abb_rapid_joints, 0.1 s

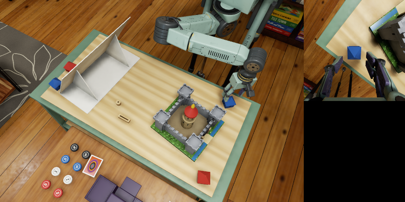R joints 26 108 -73 126 -66 92 54, 495 239 104, 0 0 -100, 76 -65 0, 64. Torso joints 601. Base. Camera 1125 260 985, -38 -29 -88, -61 79 0
MoveAbsJ [25.9,108.1,-73.2,126.0,-65.7,92.4,53.7], vmax, fine, tool0;
g_MoveTo 64.2;
Set_torso [600.9];
Set_base [0.0,0.0,0.0];

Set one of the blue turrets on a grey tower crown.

MoveAbsJ [25.8,107.7,-73.9,126.4,-66.3,91.8,53.9], vmax, fine, tool0;
